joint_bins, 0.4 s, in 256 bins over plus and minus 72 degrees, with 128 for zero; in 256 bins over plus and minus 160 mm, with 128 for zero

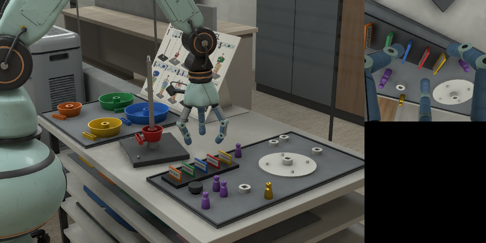R joints 16 28 114 2 29 -14, 416 -132 873, 1 -3 -100, 100 -6 1, 71, tips 0 -43 147, 38 22 147, -38 22 146. Torso joints 275. Base. Camera -327 -1188 1389, 51 79 -34, 83 -55 -3

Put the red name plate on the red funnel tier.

134 129 127 134 130 111 126 128 128 128 128 128 128 128 128 128 128 128 128 128
